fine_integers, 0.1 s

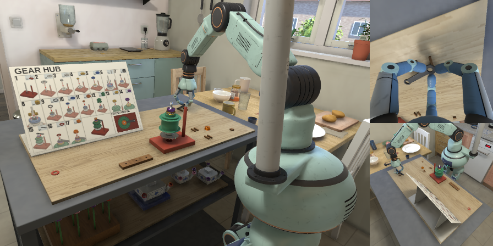R 564 -216 37, 1 -1 -100, -80 -60 -1, 18, tips 0 -20 133, 13 8 133, -13 8 132. Base. Camera -295 715 466, 62 -68 -39, -71 -70 8
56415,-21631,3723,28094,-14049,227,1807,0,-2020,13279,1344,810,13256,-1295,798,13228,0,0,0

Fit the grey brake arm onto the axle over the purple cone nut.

55339,-19917,5030,29097,-11783,104,320,0,-1224,12826,352,199,12556,-392,249,12568,15,0,-2
